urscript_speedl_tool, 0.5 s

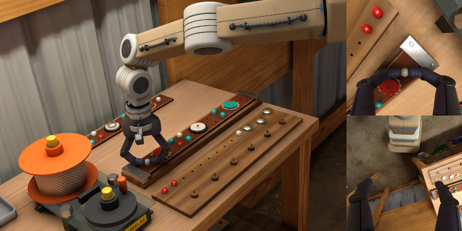R 466 414 1165, 0 100 0, -93 0 -38, 126, tips 0 -74 146, 0 74 147. L -142 690 982, 0 100 -1, -100 0 -4, 11, tips 0 15 129, 0 -12 130. Base. Camera 717, -6 49 87, 99 11 0

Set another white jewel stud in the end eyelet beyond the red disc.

speedl(in_tool([0.000, 0.000, 0.000, 0.00, 0.00, 0.00]), a=5) # right
rq_move(0) # right
set_thumb([0.000, 0.000, 0.000]) # right
set_index([0.000, 0.000, 0.000]) # right
speedl(in_tool([-0.001, 0.000, 0.002, 0.00, 0.00, 0.00]), a=5) # left
rq_move(216) # left
set_thumb([0.000, 0.019, 0.006]) # left
set_index([0.000, -0.029, 0.011]) # left
set_base([0.000, 0.000, 0.000])
